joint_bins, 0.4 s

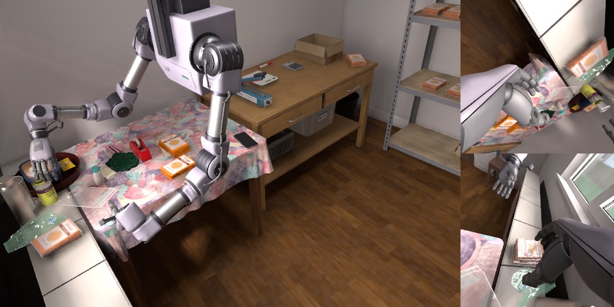R joints 26 18 84 52 -94 -62, 544 -298 254, 0 0 -100, 38 93 0, 77, tips 15 1 124, 25 93 126, 5 93 125, -15 93 122, -38 92 108. L joints 10 1 64 -126 82 -104, 441 -2 182, -4 -100 0, 0 0 100, 49, tips 15 -15 124, 23 -79 126, 5 -78 125, -14 -80 122, -35 -79 109. Torso joints 694. Base. Camera 634 1071 1064, -47 -68 -57, -78 61 -9

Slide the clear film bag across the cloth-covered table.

128 128 128 128 128 128 205 128 128 128 128 128 128 128 128 128 128 128 128 128 128 128 128 128 129 128 128 129 128 128 128 128 128 128 128 128 128 128 128 128 128 128 128 128 128 126 143 112
